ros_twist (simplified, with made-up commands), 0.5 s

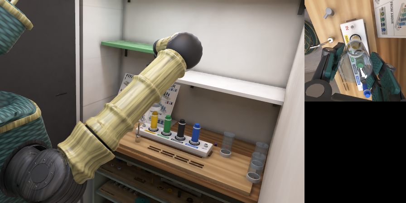R 859 -157 1101, 0 0 -100, 83 -56 0, 54. Base. Camera -314 -626 1479, 87 36 -33, 41 -91 9

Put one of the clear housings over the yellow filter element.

twist: {linear: {x: 0.000, y: 0.001, z: -0.101}, angular: {x: 0.00, y: 0.00, z: 0.00}}
gripper: {position: 0.044}
cmd_vel: {linear: {x: 0.000, y: 0.000}, angular: {z: 0.000}}
